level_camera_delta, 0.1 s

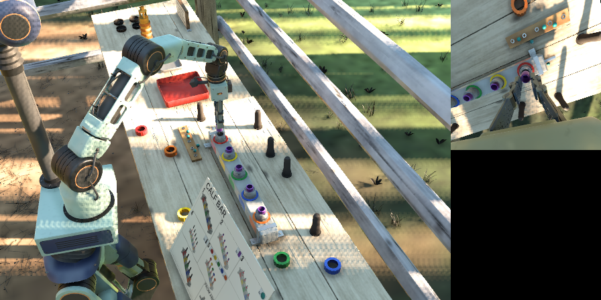R -78 1121 1460, -1 100 0, -19 0 98, 23. Base. Camera 1268, -3 65 76, 100 5 0

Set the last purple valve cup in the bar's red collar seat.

R501503500500500499496
